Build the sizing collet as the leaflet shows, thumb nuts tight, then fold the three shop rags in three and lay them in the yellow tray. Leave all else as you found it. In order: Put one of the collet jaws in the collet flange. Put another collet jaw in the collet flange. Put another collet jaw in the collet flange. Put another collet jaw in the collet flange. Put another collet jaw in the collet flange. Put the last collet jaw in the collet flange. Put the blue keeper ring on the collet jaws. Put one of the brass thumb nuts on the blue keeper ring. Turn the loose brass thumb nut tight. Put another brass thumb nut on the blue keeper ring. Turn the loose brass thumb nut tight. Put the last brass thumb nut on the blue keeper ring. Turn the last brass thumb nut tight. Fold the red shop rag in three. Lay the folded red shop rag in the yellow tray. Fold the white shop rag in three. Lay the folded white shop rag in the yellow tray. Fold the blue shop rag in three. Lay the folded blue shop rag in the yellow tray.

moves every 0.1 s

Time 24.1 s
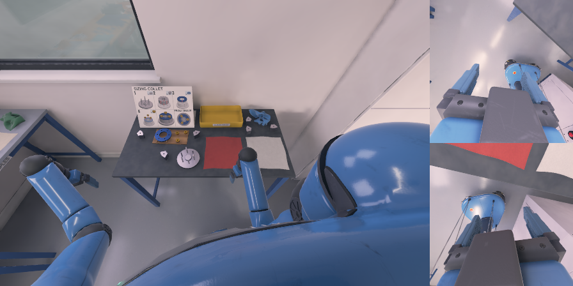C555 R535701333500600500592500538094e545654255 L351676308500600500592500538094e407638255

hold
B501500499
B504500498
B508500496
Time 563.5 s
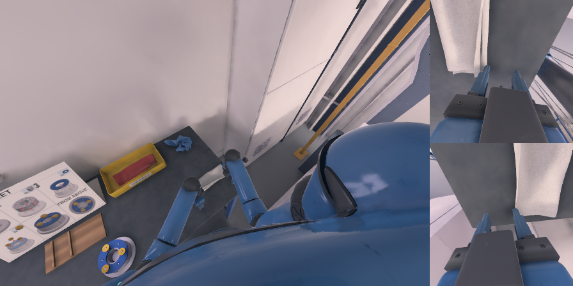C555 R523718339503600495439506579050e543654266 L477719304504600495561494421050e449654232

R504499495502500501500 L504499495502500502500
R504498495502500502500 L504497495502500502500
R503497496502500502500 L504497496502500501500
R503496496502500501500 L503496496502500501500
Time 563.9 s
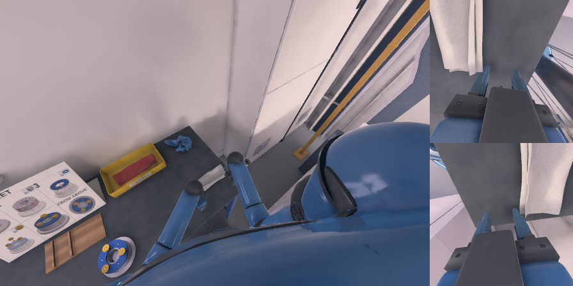C555 R524717337501600498439502579050e545654261 L479718302502600498561498421050e448654229

R502494497 L501494497
R501494498501500501500 L501493498501500501500
R501494499 L501493499
R501494499 L501493499
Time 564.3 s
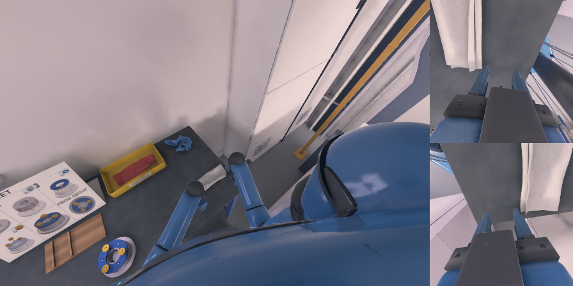C555 R525715336500600500439500579050e545654259 L479715301500600500561499421050e448654228

R501495499 L501495500
R500497499 L500497500
hold
hold
hold
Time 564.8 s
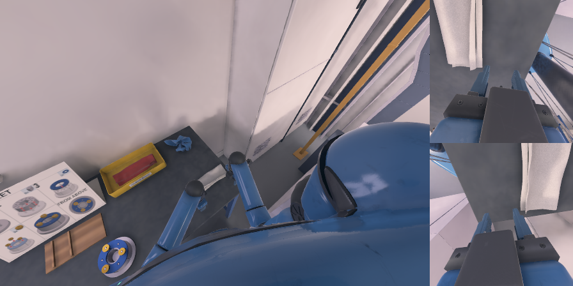C555 R525714336500600500439500579050e545654258 L479714301500600500561499421050e448654228

R500499501500502501496 L500499500501497500496
R499499502500505501500 L499498501501494500500
R498498503500510501500 L498498503501490499500
R497497503499514501500 L497497504501486499500
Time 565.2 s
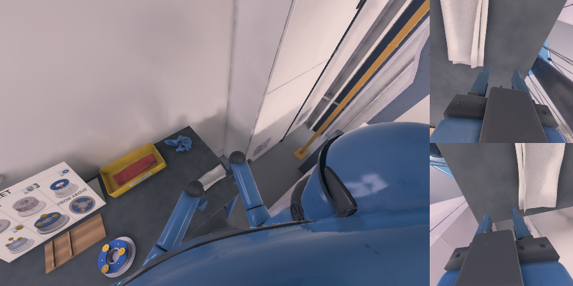C555 R524713336499600500446499584046e545654259 L479713302501600501568500426050e448654227

R497496504499516501500 L497496504501485499500
R497496504499516501500 L497496504501485498500
R496496505498516501500 L497497504501484498500
R496496505498516501500 L497497505501484499500
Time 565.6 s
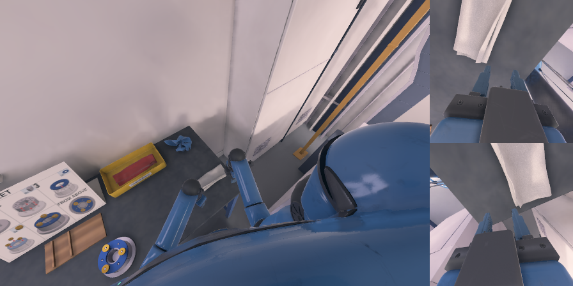C555 R523712338497600498468501595046e544654262 L477711303503600503583499445046e447654227

R497496504499516501500 L497497505501484499500
R497497504499516501500 L497496505501484499500
R496497505499516502500 L497496504501484499500
R496497505499516502500 L496497505501484498500
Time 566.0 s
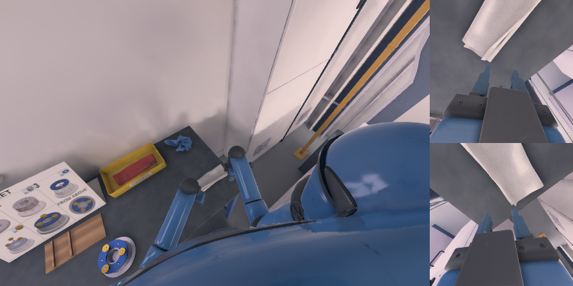C555 R521710340494600497493502600046e544654264 L476710306504600505595498467046e447654227

R496497505499516501500 L496498505501485498500
R496497505499515501500 L496498505501485499500
R495498506499515500500 L495498506500484499500
R494499508499516500500 L494499508499484499500
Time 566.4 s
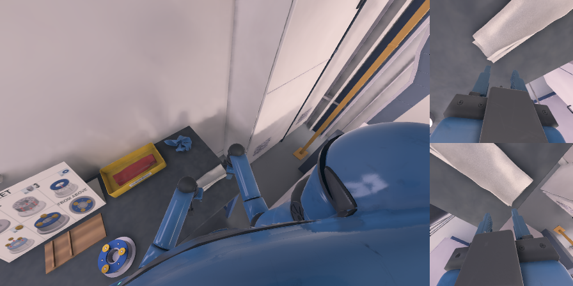C555 R519709343492600498517504598046e543654267 L474709308505600507600496491046e447654228

R494500509499516500500 L494500509499484499500
R494500509499516500500 L494500509499484499500
R493500509499516499500 L493500508499485499500
R493500509499516499500 L493500508500485499500
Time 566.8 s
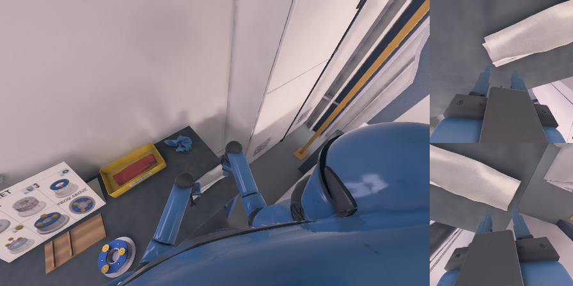C555 R517709346492600498538505592046e542654271 L472709312505600506599495513046e448654231

R493500508499516500500 L494500509500484499500
R494500508499515500500 L494501509499484499500
R494501508499515500500 L494501508499484499500
R494503508498516500500 L494502508500484499500
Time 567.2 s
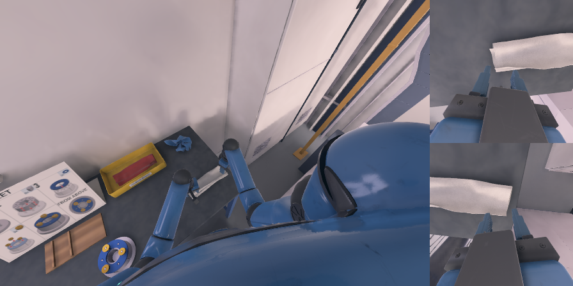C555 R514710351492600498562506578046e541653275 L468710316505600506591493540046e448653234

R494505508498516499500 L494506508499485499500
R495508507498515498500 L494509507498486498500
R496508505498511499500 L496508505498489498500
R498506502498506499500 L498505503499493499500
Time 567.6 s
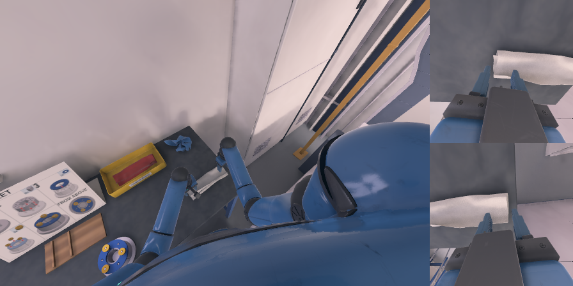C555 R511713354493600496578508562046e539652280 L466713319506600505581492558046e448653237

R499503501 L499502501
R500500500500501500500 L500500500500499500500
hold
hold
